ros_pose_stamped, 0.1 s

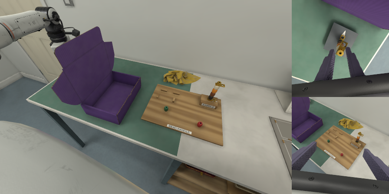R 396 -168 428, 57 52 -64, 61 -78 -9, 128. L 469 640 163, 0 0 -100, -78 -63 0, 30. Base. Head 27 47. Camera 141 36 555, 61 31 -73, 45 -89 0
right_pose: {position: {x: 0.3965, y: -0.1682, z: 0.4277}, orientation: {x: -0.861, y: -0.275, z: -0.388, w: 0.179}}
right_gripper: {position: 0.1280}
left_pose: {position: {x: 0.4689, y: 0.6400, z: 0.1627}, orientation: {x: 0.901, y: -0.433, z: 0.000, w: 0.000}}
left_gripper: {position: 0.0299}
base: {forward: 0.0000, left: 0.0000, turn_left: 0.000}
head: {pan: 0.470, tilt: 0.820}

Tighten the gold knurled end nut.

right_pose: {position: {x: 0.3965, y: -0.1681, z: 0.4277}, orientation: {x: -0.861, y: -0.275, z: -0.388, w: 0.179}}
left_pose: {position: {x: 0.4689, y: 0.6400, z: 0.1717}, orientation: {x: 0.901, y: -0.433, z: 0.000, w: 0.000}}
left_gripper: {position: 0.0499}
head: {pan: 0.468, tilt: 0.820}
